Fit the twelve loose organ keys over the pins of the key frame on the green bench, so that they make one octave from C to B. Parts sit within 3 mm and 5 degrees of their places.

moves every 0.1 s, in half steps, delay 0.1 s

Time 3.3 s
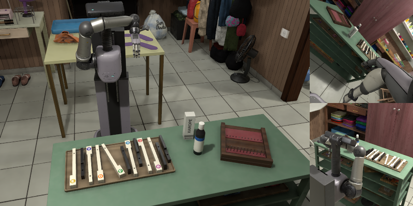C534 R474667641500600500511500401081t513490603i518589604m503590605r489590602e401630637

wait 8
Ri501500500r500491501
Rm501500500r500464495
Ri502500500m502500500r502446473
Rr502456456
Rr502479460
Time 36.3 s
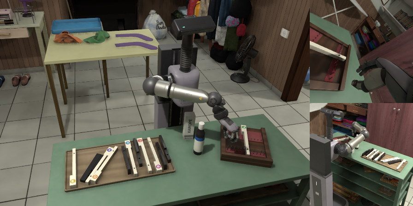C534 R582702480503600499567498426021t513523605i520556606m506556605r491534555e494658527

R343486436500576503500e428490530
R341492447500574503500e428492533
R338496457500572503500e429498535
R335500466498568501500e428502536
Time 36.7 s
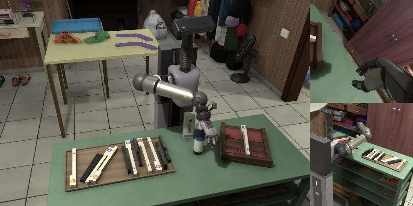C534 R556700470502600499530498405021t513523605i520556606m506556605r491534555e482657532

R332504473500568500500e426510537
R332508483501566502500e427514539
R331512488501564502500e430520539
R331514496501562502500e431524541
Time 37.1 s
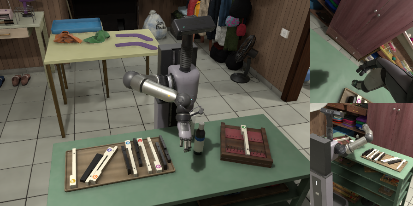C534 R529701465501600499493499400021t513523605i520556606m506556605r491534555e470659538

R332516500501560502500e434530541
R333518505501558502500e436534542
R332518507501556502500e439540542
R332518510501556502500
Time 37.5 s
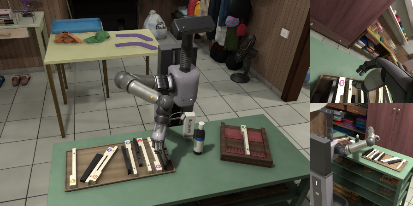C534 R501704464501600499461499408021t513523605i520556606m506556605r491534555e459664545

R331520513501556502500
R332522515501556502500
R333522516501554502500
R333522516501554502500
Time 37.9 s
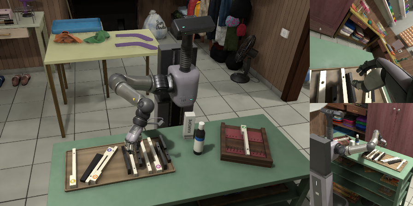C534 R474708466500600499434500425021t513523605i520556606m506556605r491534555e451671551

R333522516501554502500
R333524516500552500500e478538518
R333524519501550502500e484534511
R334526518501548502500
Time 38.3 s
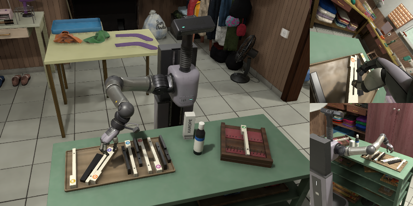C534 R447711468501600500415500447021t513523605i520556606m506556605r491534555e447676555

R339524517501544502500
R352524515500538503500
R370522513498530501500
R402520510498520501500
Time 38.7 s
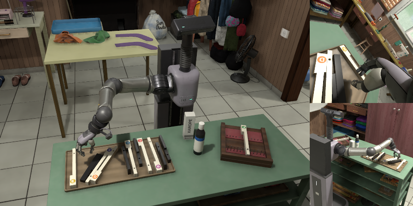C534 R421716470501600500405501469021t513523605i520556606m506556605r491534555e448678554

R433516505
R463510504
R484504501500502503500
hold
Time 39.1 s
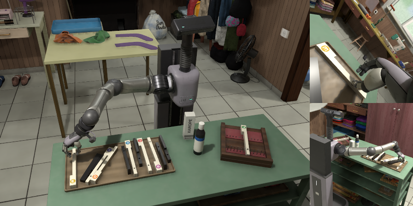C534 R410719471500600500403500475021t513523605i520556606m506556605r491534555e448678552

hold
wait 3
R504498502
R506498501
hold
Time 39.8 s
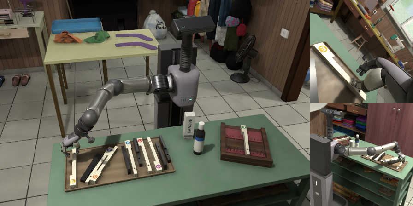C534 R409719471500600500403499476021t513523605i520556606m506556605r491534555e449678552

hold
hold
R502514499
R502530499502500499500
R502544499
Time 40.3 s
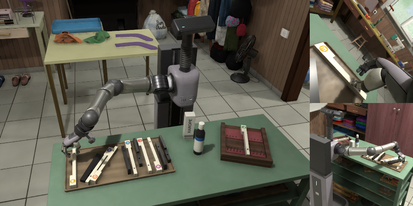C534 R410720471500600500403500476021t513523605i520556606m506556605r491534555e449678552

R502548499
R502542499
R503532500499498498500
R503518500
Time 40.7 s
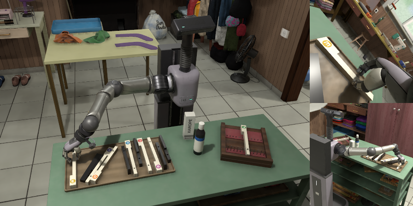C534 R410727471500600501403500476021t513523605i520556606m506556605r491534555e449680551

hold
hold
hold
hold
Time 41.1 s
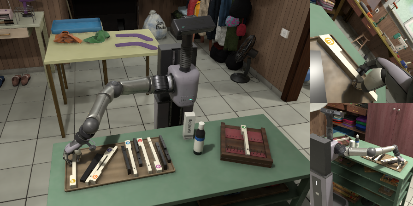C534 R410729470501600500403501475021t513523605i520556606m506556605r491534555e448680551

R501498502t500506500i500494500m500495500
hold
Ri500494500m500495500
Rt500503500i500495500m500494500
Rt500502499i499498499m500498499
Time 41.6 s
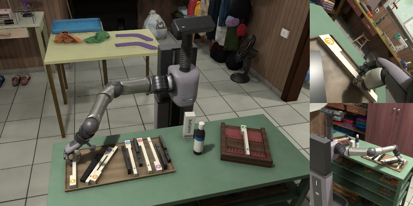C534 R410729471501600500403501475012t513526605i521551606m506551606r491534555e448680551

Rt500507498i499496499m499498499
Rt501513496i499495498m499497498r500500498
Rt501516495i499493497m499495497
R503492500t502514495m500494497r500500497
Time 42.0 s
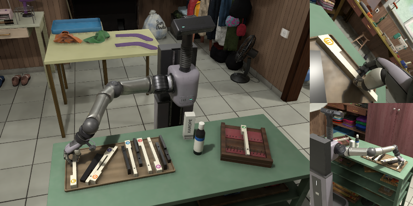C534 R410729471501600500403501475010t512527605i520550606m505551605r491534554e448680551

R501480502i498492497
R503460500r500500498
R502440503r500500498
R504428502
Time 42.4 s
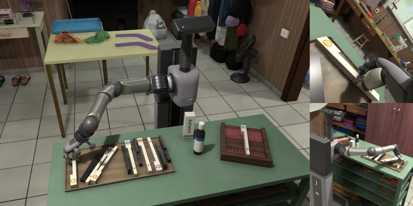C534 R410725470501600500403501475010t513528604i520550605m506550605r491534551e449679551

R502428503r500500498
R501442502
R501464502t501514496r500501498
hold
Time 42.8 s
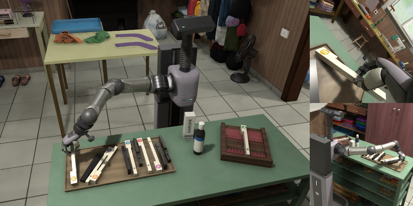C534 R410715471501600500403501475010t513528604i519550605m506551605r491534549e450676551

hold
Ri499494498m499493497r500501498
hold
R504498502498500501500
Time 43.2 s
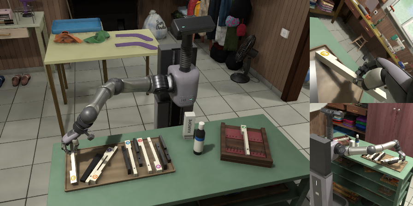C534 R410715471501600500403501475009t513528604i519549605m505551605r491535547e450676551

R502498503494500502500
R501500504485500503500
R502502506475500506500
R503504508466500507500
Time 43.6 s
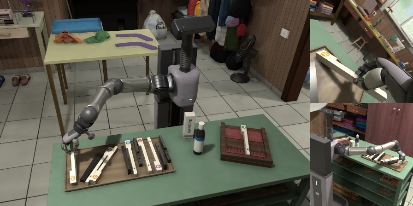C534 R409715471499600494403498475008t513529604i519548605m505551606r491535547e447678555

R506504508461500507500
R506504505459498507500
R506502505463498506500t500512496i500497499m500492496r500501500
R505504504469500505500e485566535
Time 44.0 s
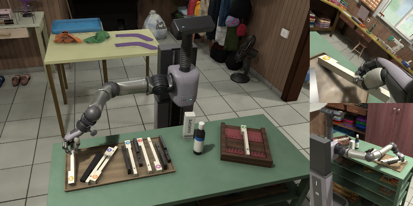C534 R410716471496596473404489476007t513529604i519547605m505551605r491536547e441691564

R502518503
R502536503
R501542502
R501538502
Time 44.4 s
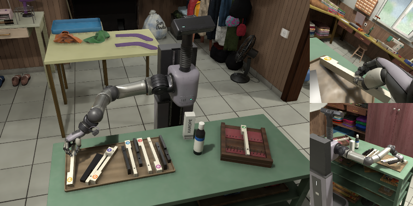C534 R410720471495593465404486477007t513529604i520546604m505551605r491536547e441697567

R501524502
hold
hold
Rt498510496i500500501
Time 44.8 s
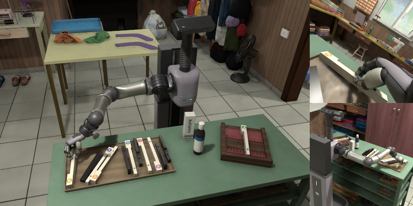C534 R410723471495593464404486477007t513529604i520546604m505551605r491536547e440698568

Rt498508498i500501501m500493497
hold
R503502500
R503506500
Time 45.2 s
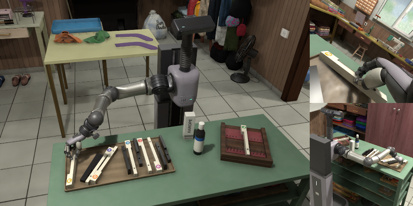C534 R410724471495593465404486477007t513529605i520547605m505552606r491536547e440698568

R501510502
R501512502500498500500
R501512502
R502512499
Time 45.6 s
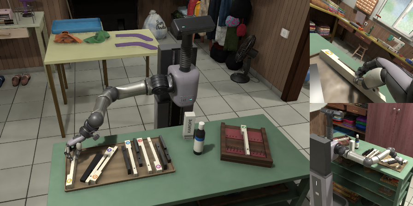C534 R410726471495593465404486477007t513530605i520547605m505552606r491536547e440699568

R502512499
R503512500
R501508502t498507498i500499500m499491497
hold
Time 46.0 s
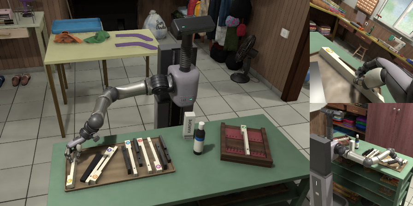C534 R410727471495593464404486476007t512530605i520547605m505551606r491536547e440699568

R501498502r500499502
hold
Rt498508497r500499502
hold
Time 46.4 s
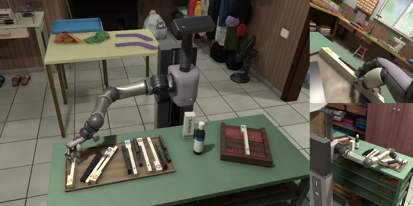C534 R410727471495593464404486476007t512529605i520546605m505551606r491535549e440699568

hold
hold
R500500500t499505499m500495498
Rt500501500m500499500
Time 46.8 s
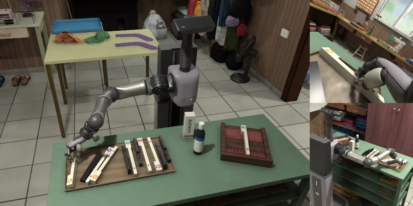C534 R410727471495593465404486476007t512529605i520546605m505551606r491535549e440699568

R501488502t500499500i500501500m500501500
R503476500t500498500i500503500m500503500
R502458499509500499500t500497499i500505500m500504499
R502450496520502498500t500494500i500509500m500506500r500500501
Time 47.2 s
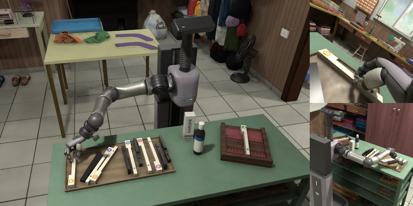C534 R409725471495594466404487476012t512527605i520549605m505553606r491535549e440698567

R501458494538502495500t500494500i500509500m500505500r500499503
R500472493551502493500r500499504
R501482492550502492500t501498500r500499504
R503486491540502494500r500500503
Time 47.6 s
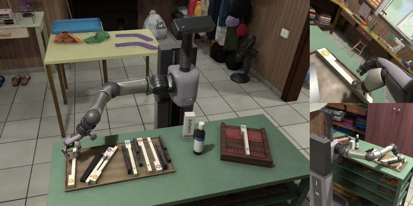C534 R409720471498599489403495475024t512521605i520557605m505558606r491534553e445683557

R504492495525500497500r500500502
R503494498513500498500
Rr500500501
R501498502
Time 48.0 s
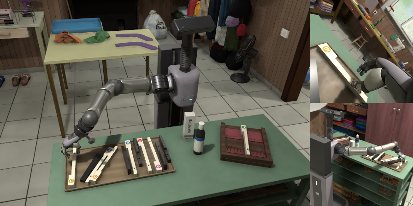C534 R409719470500600500403500475024t513521605i520557605m505558606r491534555e449678551

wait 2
R503490500t500503499m500498499
R503480500t500508498i500497499m500496498r500500499
R503472498t500503499i500499500m500498499r501500500
R504474495498502501500t500505499i500498500m500497499r500500499
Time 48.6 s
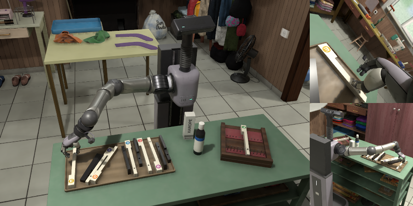C534 R409718470500600500403500475018t513525604i520556605m505556604r491534555e450677551

R505490482500506500500t501507498i500497499m500496499r500500498
R507508471500508500500t501509498i500496499m500495499
R508518470t500495501i500501500m501502501r500500501
R508520477498504501500i500502501
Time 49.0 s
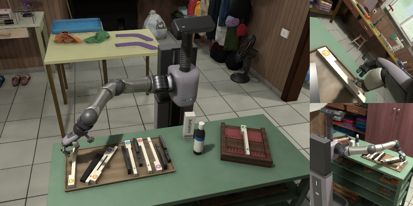C534 R410717467500600500402500478007t514532602i520553604m505551604r492534553e454675546

R505514489t499491502
hold
hold
hold
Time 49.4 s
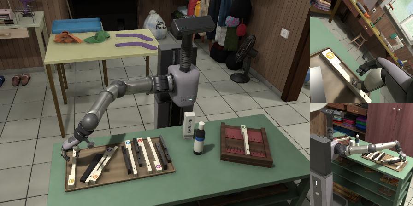C534 R410719465500600500402500479020t513523604i520555605m506555605r492534555e455676544

hold
R501514502
R501530502502502499500
R501544502
R503548500
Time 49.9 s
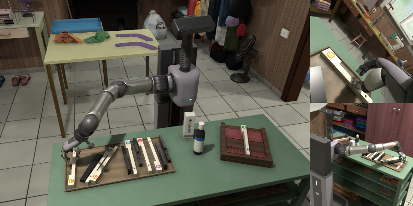C534 R410722465500600500402500480020t513523604i520555605m506556605r492534555e455677543

R503542500
R502532503
hold
hold
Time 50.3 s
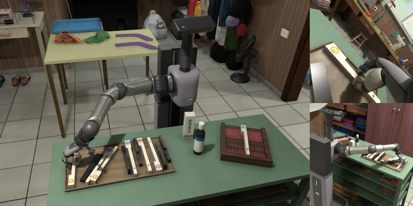C534 R410729465500600500402500480020t513523604i520555605m506556605r492534555e455679543

hold
hold
hold
Rt500504500i500496500m500495500
hold
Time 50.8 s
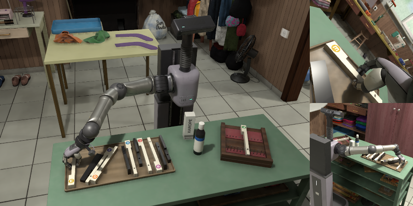C534 R410729465500600500402500480019t513523604i520555605m506555605r492534555e454679543

Ri500496500
Rt500503500i500496500m500495500
Rt500499500i500496500m499500500
Ri500499500m500499500
